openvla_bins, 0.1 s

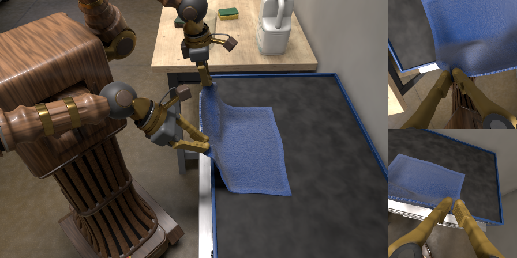R 18 33 651, 78 42 47, 2 74 -68, 3. L 34 -138 806, 18 67 72, -5 74 -68, 3. Camera 1613, -3 -68 -74

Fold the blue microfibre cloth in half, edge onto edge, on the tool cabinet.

142 133 134 128 132 124 3 142 133 133 128 136 121 5
